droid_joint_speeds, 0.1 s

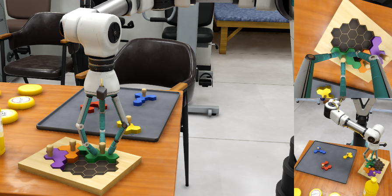R joints 98 5 -101 75 -88 79 -94, 536 137 33, 1 0 -100, 97 -26 1, 29, tips 0 -21 199, 18 11 200, -18 10 199. Torso joints 252. Camera 291 1029 478, 14 -94 -32, -99 -16 1

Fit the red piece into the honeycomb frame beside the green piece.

[0.07, 0.01, 0.04, 0.03, 0.05, 0.06, 0.01, 0.83, 0.000, 0.000, 0.000, 0.000, 0.000, 0.000, 0.000, 0.000, 0.000, 0.000]
